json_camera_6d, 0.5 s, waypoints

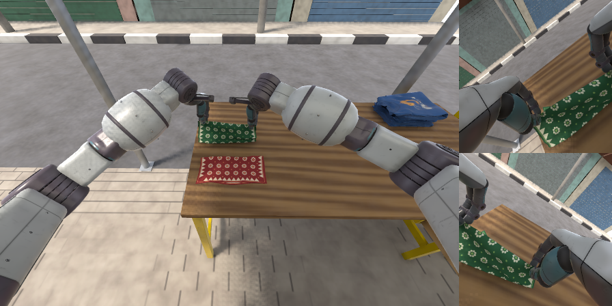R 98 -125 791, -1 67 74, 11 -74 67, 0, tips 23 51 152, 30 71 154, 6 71 154. L -120 -150 815, 0 67 75, -14 74 -66, 0, tips 22 -53 151, 30 -70 153, 6 -67 152. Base. Head 0 48. Camera 1415, 0 -67 -74
{"right": {"position": [0.098, -0.125, 0.791], "rotation": [-0.994, -0.086, 0.069, 0.110, -0.736, 0.668], "gripper": 0.000, "thumb": [0.023, 0.051, 0.152], "index": [0.030, 0.071, 0.154], "middle": [0.006, 0.071, 0.154]}, "left": {"position": [-0.120, -0.150, 0.815], "rotation": [0.989, 0.110, -0.094, -0.145, 0.738, -0.659], "gripper": 0.000, "thumb": [0.022, -0.053, 0.151], "index": [0.030, -0.070, 0.153], "middle": [0.006, -0.067, 0.152]}, "base": [0.000, 0.000, 0.000], "head": [0.001, 0.839]}

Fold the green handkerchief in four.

{"right": {"position": [0.094, -0.136, 0.755], "rotation": [-0.994, -0.084, 0.071, 0.109, -0.732, 0.672], "gripper": 0.000, "thumb": [0.025, 0.072, 0.143], "index": [0.029, 0.055, 0.148], "middle": [0.006, 0.064, 0.150]}, "left": {"position": [-0.122, -0.161, 0.778], "rotation": [0.989, 0.110, -0.096, -0.146, 0.734, -0.663], "gripper": 0.000, "thumb": [0.025, -0.071, 0.144], "index": [0.029, -0.054, 0.147], "middle": [0.007, -0.063, 0.150]}, "base": [0.000, 0.000, 0.000], "head": [-0.002, 0.840]}
